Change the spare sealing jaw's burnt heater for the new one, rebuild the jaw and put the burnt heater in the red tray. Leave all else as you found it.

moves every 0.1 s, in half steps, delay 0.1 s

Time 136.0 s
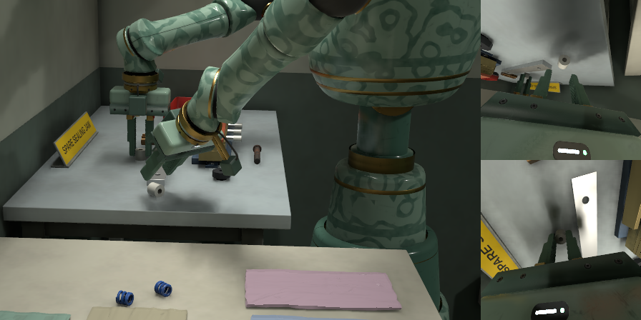C516 R454598602500600499600500497020e508523646 L467590547449571549431500428035e530506475

hold
L499520502
L499538502
L500538500
L500526500
L502514501
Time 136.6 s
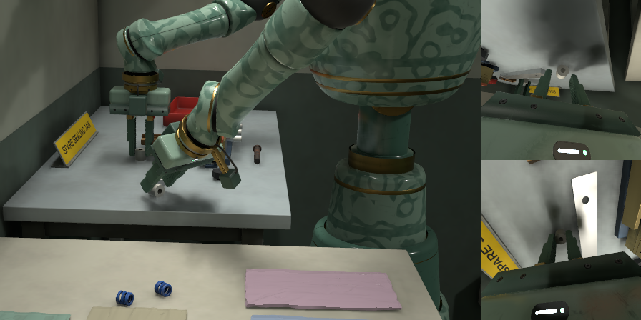C516 R454598602500600499600500497020e508523646 L466596547449571549430500428035e530510478

hold
hold
L500498500500500500464
hold
L500500500
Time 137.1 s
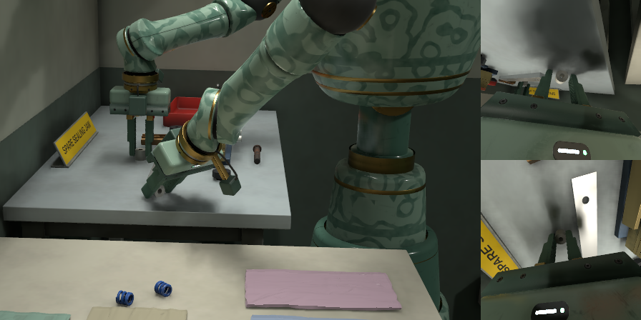C516 R454598602500600499600500497020e508523646 L467598547449571549430500428019e530511479

hold
hold
hold
R502486501 L500484500
R502470501 L500464500499504504500
R502442501 L500438500481526521500e484452475
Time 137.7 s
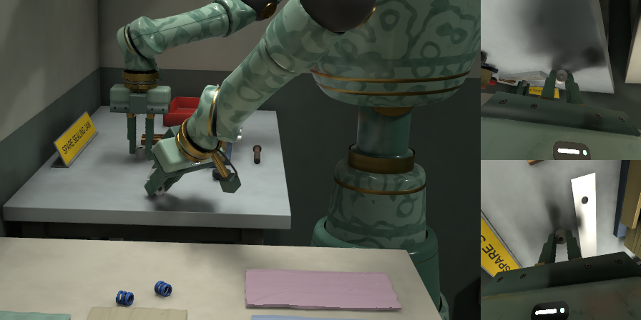C516 R454596602500600500600500497020e509523646 L466595547449571549430500428019e530511478

R502420501 L502420501462552537500e470430471
R500406500 L500406500450568547500
R500402500 L501404503447574550500
R503410503 L504414506449572549500
R509424510 L508428514453566544500
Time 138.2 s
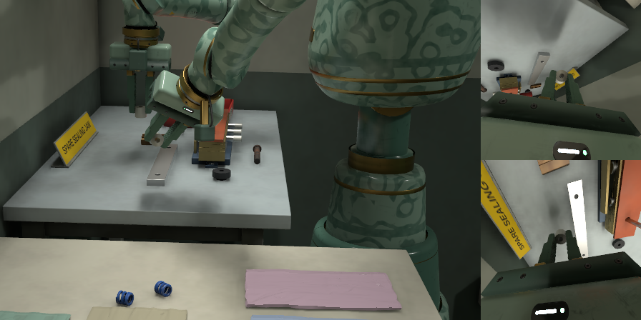C516 R454574602499600499600500497020e508523652 L467573547449570549415452480019e524492471

R523448524 L521454536456562543500
R538474540 L531478559453562544500
R554492559 L540492575450568547500
R565498572 L543496583447574550500e442514546
R569500578e537516593 L546498586445576554500e446526552
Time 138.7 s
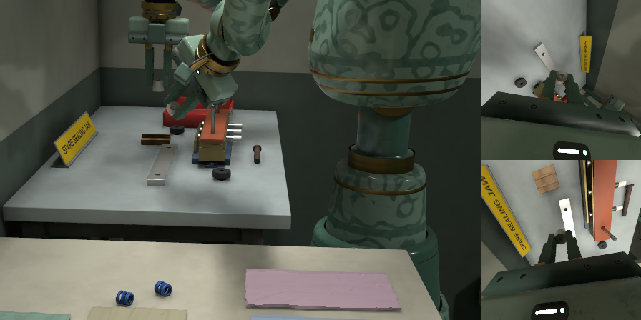C516 R463564612499600499600501497020e511527661 L474565560449571549452429552019e515484474

R570500576e528496605 L548500587445578554500e447534559
R570502576e531490604 L549500585445578554500e446534569
R570502576e544494592 L547498584445576554500e447534578
R566502573 L545498584446574552500e453536583
R562500567 L545498579449570549500e453526589
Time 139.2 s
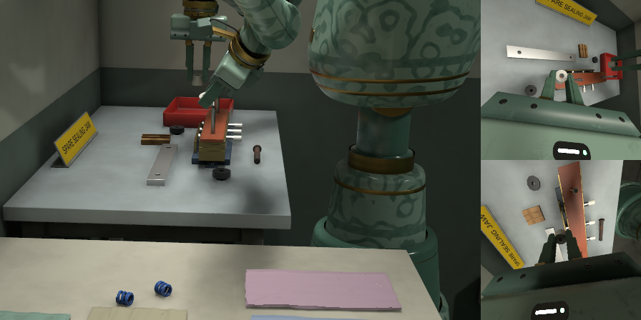C516 R481564632499600499600501497020e522528687 L486565583449570549535465587019e501492491

R547500550 L535500560462556539500e463516574
R530500533 L522500538474536524500e485518544
R513500516501500498500 L509500516487518512500e498514516
R505500504 L503498503e501506503
hold
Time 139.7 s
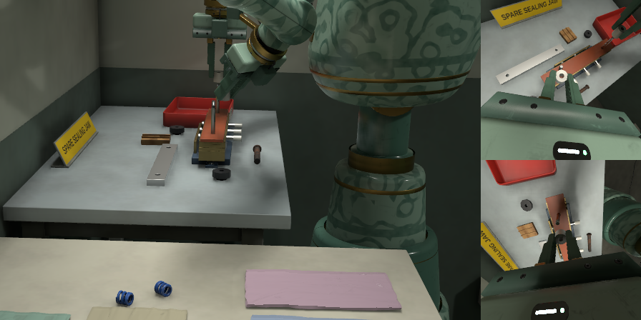C516 R490565641500600500600500497020e532526699 L493565594449570549570500572019e494498507

hold
R500500511 L489502511
R498500521 L477502521
R500502523 L474502524
R498502521 L479502522
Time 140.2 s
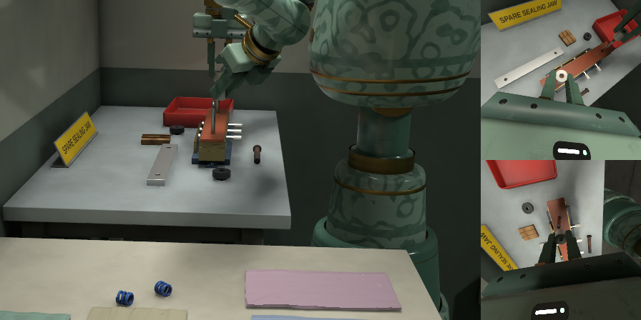C516 R490565644500600500600500497020e533526700 L490565597449570549569500572019e493497509

R499504513 L489504513
R500506504 L497504503
R500506500 L501506498
R501506498 L501508498
R500508500 L500508500
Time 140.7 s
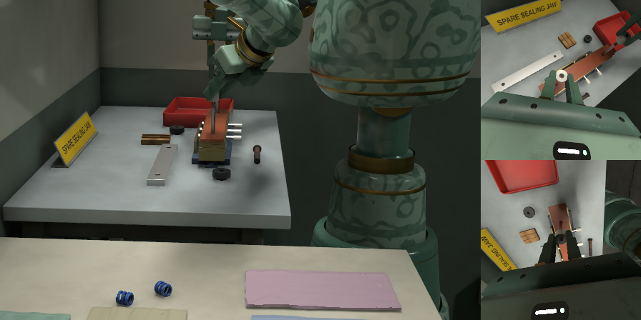C516 R490566646500600500600500497020e535526702 L488567600449570550569500572019e492497511

R500510500 L500512500
R500512500 L500512500
R502512501 L500512500
R502510501 L502512501
R500510500 L502510501
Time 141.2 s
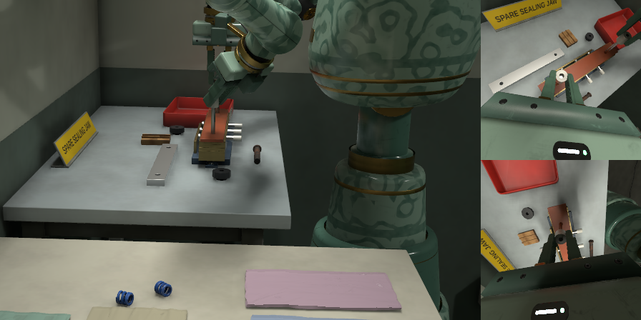C516 R490569646499600500600501497020e536527701 L488570599449570549569500572019e493499512

R500510500 L500510500
R500510500 L500514500
hold
hold
R502506501 L500510500
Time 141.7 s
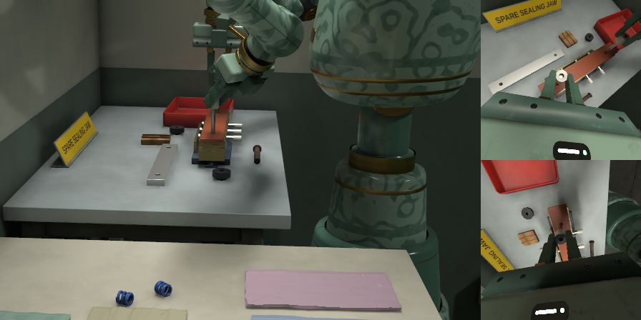C516 R490570646499600500600501497020e537527700 L488570599448569550569500572019e493500512

R500504500e506506496 L502506501
R500502500 L502504501
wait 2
R499504502 L503504499
hold
L503506499
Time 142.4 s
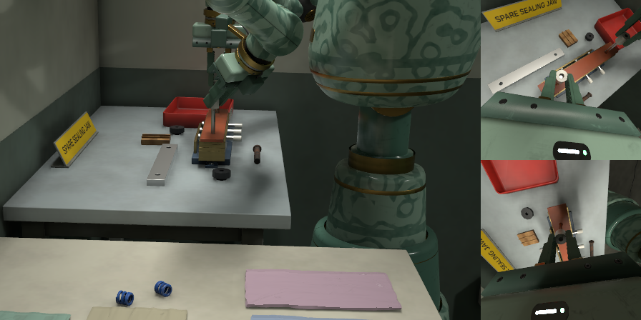C516 R490570646500600500600500497020e537528700 L488570599448570550569500572019e493500512

R499506502
R499508502 L502510501
R499510502
R500512500 L500512500
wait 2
R499504502 L500506500
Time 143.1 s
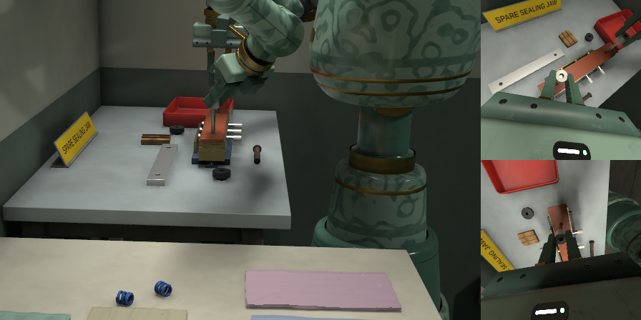C516 R490570646499600500600501497020e537528700 L488570599448569550569500572019e493500512

R499496502 L503498499
L503496499
hold
L500498500
L500500500
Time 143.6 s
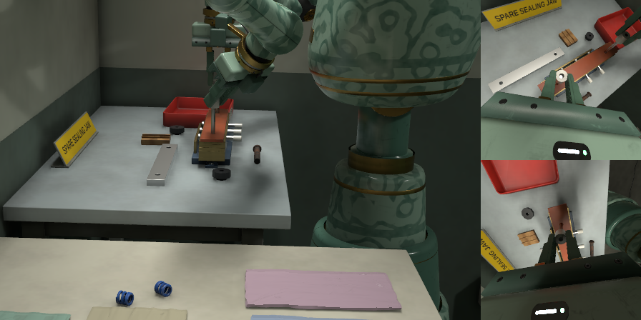C516 R489570647500600500600500497020e537528700 L488570599449570549569500572019e493499511

hold
hold
hold
R503500499
R501502498 L500502500
R501502498 L500504500
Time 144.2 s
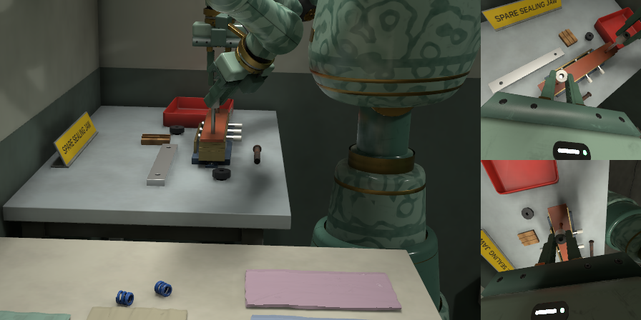C516 R489570646500600500600500497020e537528700 L488570599449570549569500572019e493499511

R500504500 L502504501
R500506500 L502506501
R501508498 L500508500
hold
hold
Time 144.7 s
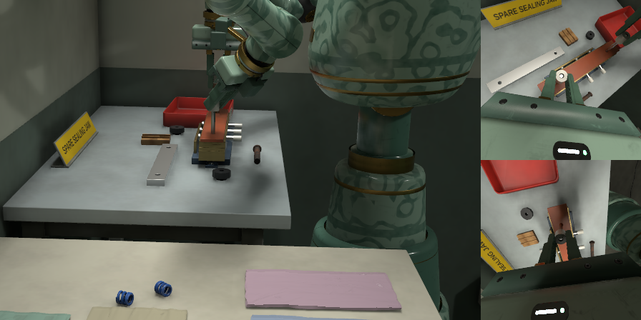C516 R489571646500600500600500497020e537528700 L488571599449570549569500572019e493500512

hold
R502514501 L500514500
R502530501 L500530500
R500538500 L502538501
R500536500e518516486 L503538499
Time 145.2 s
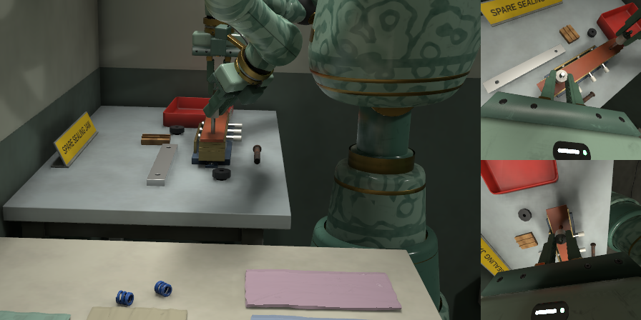C516 R489576646500600500600500497020e539529699 L488576599449570550569500572019e494502512

R500534500 L500534500
R502530501 L500530500
R500518500
L503506499
hold
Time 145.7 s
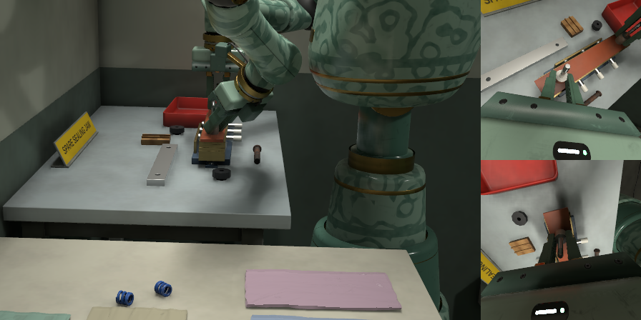C516 R489583646500600500600500497020e542532696 L488583599449570550569500572019e496507514

hold
R502500501500500500516 L500500500498500499517
hold
hold
hold
R501496498500500500515 L500496500501498498514
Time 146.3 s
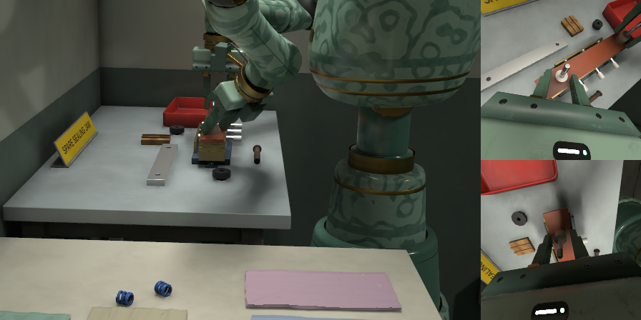C516 R490583646500600500600500497036e542532696 L488583599449571549569500572036e496506514

R499484497 L503472499505488487500
R495472496 L503446499510472474500e489472483
R489472489 L500430494515458461500e490466481
R484478481 L495430490516448453500
R475486469500498500500 L485448473513446454500
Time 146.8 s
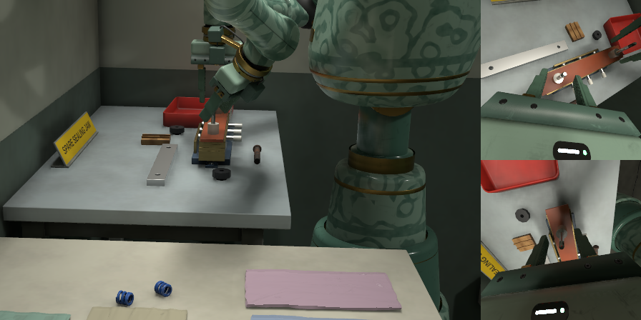C516 R488578645500600500600500497051e540531696 L488573599453576545554484583050e494502511

R467494462 L472472455512444457500
R459498450 L458492437510438457500
R453500444 L449502427510430452500
R448500440500498500500 L445504421508422452500
R450498440 L445502421505420455500
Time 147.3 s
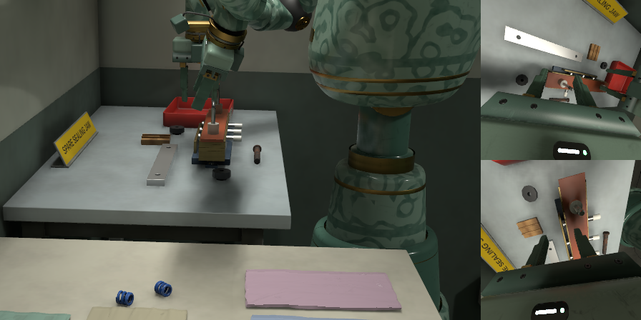C516 R479577634500600500600500498051e529532686 L479566586467589531490464593050e496494500

R456498447e463498439 L448502422500420460500
R461500455 L451504426499424463500
R470508465 L463518441496432471500
R478516474 L475534460494440476500
R487526484500498500500 L491560479492436476500
